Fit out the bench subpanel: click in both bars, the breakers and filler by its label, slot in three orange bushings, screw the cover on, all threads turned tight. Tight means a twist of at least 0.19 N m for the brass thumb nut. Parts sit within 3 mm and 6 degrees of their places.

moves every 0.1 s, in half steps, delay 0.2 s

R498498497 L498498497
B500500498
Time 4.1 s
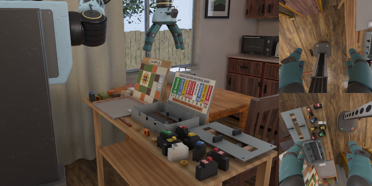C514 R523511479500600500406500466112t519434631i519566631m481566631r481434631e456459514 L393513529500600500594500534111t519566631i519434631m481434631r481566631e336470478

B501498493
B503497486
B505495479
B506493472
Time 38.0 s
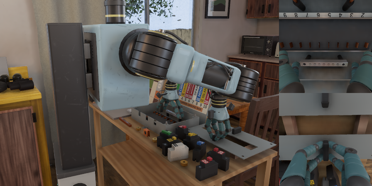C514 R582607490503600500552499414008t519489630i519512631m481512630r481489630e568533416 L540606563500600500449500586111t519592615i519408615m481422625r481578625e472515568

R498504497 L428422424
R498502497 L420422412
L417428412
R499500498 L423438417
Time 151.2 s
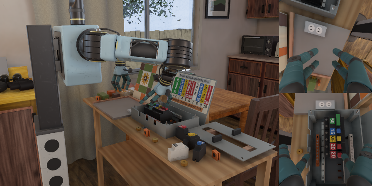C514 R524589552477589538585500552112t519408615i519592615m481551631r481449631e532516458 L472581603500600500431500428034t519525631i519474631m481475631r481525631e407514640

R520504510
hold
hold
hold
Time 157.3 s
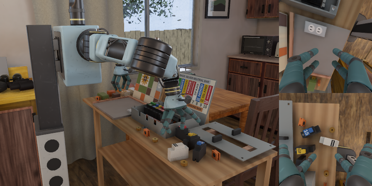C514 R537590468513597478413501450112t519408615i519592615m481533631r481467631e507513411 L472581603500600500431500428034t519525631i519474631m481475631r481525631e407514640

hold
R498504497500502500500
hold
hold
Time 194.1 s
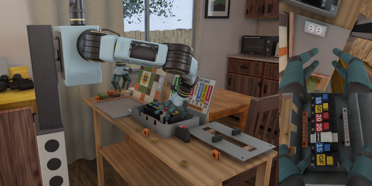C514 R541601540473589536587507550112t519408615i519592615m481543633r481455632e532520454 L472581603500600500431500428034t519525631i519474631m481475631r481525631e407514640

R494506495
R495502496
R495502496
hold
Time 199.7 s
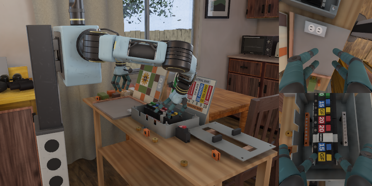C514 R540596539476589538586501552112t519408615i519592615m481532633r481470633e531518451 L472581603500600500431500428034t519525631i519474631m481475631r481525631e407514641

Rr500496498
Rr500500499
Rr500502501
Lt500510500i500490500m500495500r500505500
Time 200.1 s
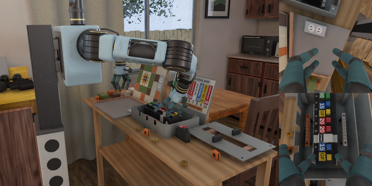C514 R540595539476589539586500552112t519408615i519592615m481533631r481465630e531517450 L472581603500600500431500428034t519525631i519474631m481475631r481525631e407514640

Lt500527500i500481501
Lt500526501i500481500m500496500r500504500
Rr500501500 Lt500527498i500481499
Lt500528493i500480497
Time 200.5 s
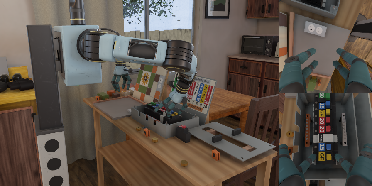C514 R540595539476589539586500552112t519408615i519592615m481533631r481467631e531517450 L472581603500600500431500428061t519541632i519464632m481471631r481529631e407514641

Lt500527491i500481496
Lt500522491i500481495
Lt500516492i500485496
Lt500513492i500489497
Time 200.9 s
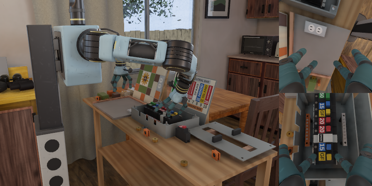C514 R540595539476589539586500552112t519408615i519592615m481533631r481467631e531517450 L472581603500600500431500428111t519575625i519442629m481470631r481530631e407514641

Lt500510494i500491498
Lt500506496i500492498
Li500493497
Li500493497
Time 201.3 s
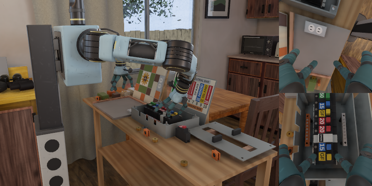C514 R540595539476589539586500552112t519408615i519592615m481533631r481467631e531517450 L472581603500600500431500428111t519591616i519428626m481470631r481530631e407514641

Li500493497
hold
Li500495498
Li500494497
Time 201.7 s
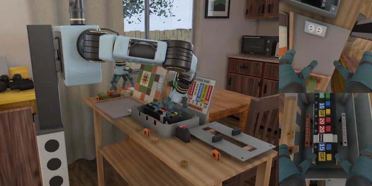C514 R540595539476589539586500552112t519408615i519592615m481533631r481467631e531517450 L472581603500600500431500428111t519592615i519420622m481470631r481530631e407514640

L498500497i500494497
Li500494496
Li500494495
hold
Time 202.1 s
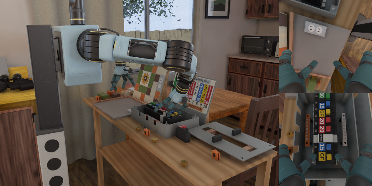C514 R540595539476589539586500552112t519408615i519592615m481533631r481467631e531517450 L472581603500600500431500428111t519592615i519413619m481470631r481530631e407514640

hold
R498480497 L489504513499490498500
R500460493500506500500e500474490 L476508532499478498500
R498446484497540500500 L454518563497456495500
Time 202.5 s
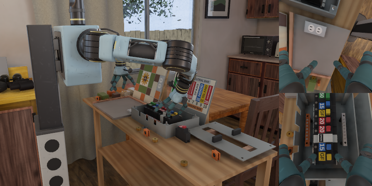C514 R540595539476589539586500552112t519408615i519592615m481533631r481467631e531517450 L472581603500600500431500427111t519592615i519409616m481470631r481530631e406514640

R497446475493576497500 L434526589497436492500
R496456471493610497500 L420532609496420491500
R493468470492628499500 L413534619497410490500
R495478469493636500500 L411536623499406488500e389474442
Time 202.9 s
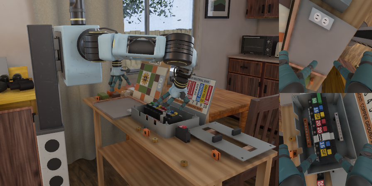C514 R541587536491591541598500522112t519408615i519592615m481533631r481467631e530509444 L464585615504600498456500410111t519592615i519409616m481470631r481530631e390511636

R497486468492640503500 L412536624501406487500
R500490468493642505500 L412538624501406487500
R501494470493644505500 L411538623503406488500
R502498469495644506500e514506544 L409538624505406489500e455494461
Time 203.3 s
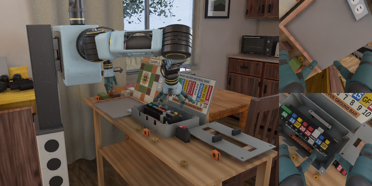C514 R540585531516593534591500458112t519408615i519592615m481533631r481467631e529506441 L452590633510600500500500400111t519592615i519409616m481470631r481530631e377507629

R502502469496644505500e516508553 L411536623507406490500
R504506468497644507500e515508558 L415540615507412490500
R504506468499644508500 L424542604509422491500
R503508466500644510500 L443540575507444495500
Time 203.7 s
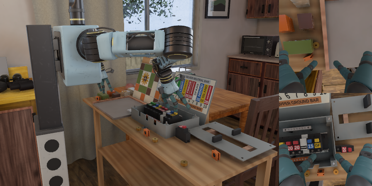C514 R541585526531594512534501406112t519408615i519592615m481533631r481467631e531506447 L438596653514599508550500413111t519592615i519409616m481470631r481530631e369506622

R503510466500644510500 L463536548505468497500
R504510465501642509500 L482524523
R504510465504642509500
R504510465507642507500e500516500
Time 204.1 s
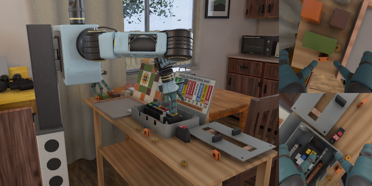C514 R542586521526596489457501410112t519408615i519592615m481533631r481467631e532509454 L429603665514598515573500432111t519592615i519409616m481470631r481530631e368506622

R504512465508642504500e497518490
R506512464508642504500e495516476
R506510464508642501500
R506512464510642500500
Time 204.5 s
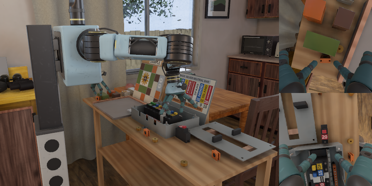C514 R543588515506597478403501476112t519408615i519592615m481533631r481467631e532513453 L429604666514598515574500433111t519592615i519409616m481470631r481530631e368506622

R505514462509640499500
R504516460508640497500 L499498498
R504520460507636495500
R504524465507610495500
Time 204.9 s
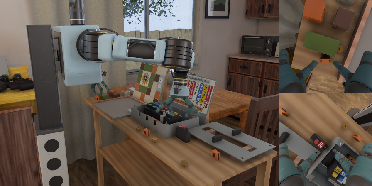C514 R543590509491598485414500551112t519408615i519592615m481533631r481467631e530516446 L429604666514598515574500433111t519592615i519409616m481470631r481530631e368507622

R503526470505576497500
R502520479502542499500
hold
hold
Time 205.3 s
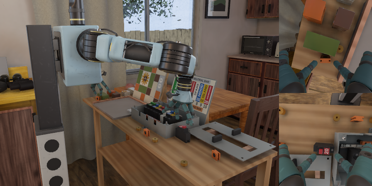C514 R544594505488599493450500586112t519408615i519592615m481533631r481467631e527518439 L429604666514598515574500433111t519592615i519409616m481470631r481530631e369507622

hold
hold
R499512498502502499500 L499508498500498500500
R499522498500504497500e502504506 L499520498
R499532498e502504506 L499528498
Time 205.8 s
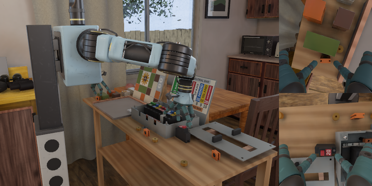C514 R544595504487599493452500588112t519408615i519592615m481533631r481467631e527518438 L429604666514598515574500433111t519592615i519409616m481470631r481530631e369507622

R499534498 L499530498
R500530500502502499500 L499524498
R499522498 L499518498
hold
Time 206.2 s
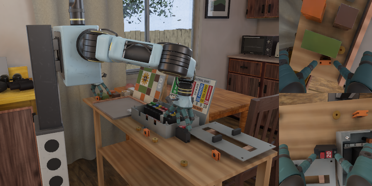C514 R544600504488599493454500589112t519408615i519592615m481533631r481467631e528519440 L429608666514598515574500433111t519592615i519409616m481470631r481530631e371507624

hold
R499502498500500500500
R499500498
hold
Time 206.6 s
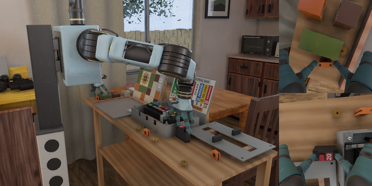C514 R544602504488599494454500589112t519408615i519592615m481533631r481467631e528520440 L429610666514598515574500433111t519592615i519409616m481470631r481530631e372508625

hold
Rm500489501r500512500
Rm500483498r500516498
Rm500482496r500518496
Rm500482495r500518495
Rm500482495
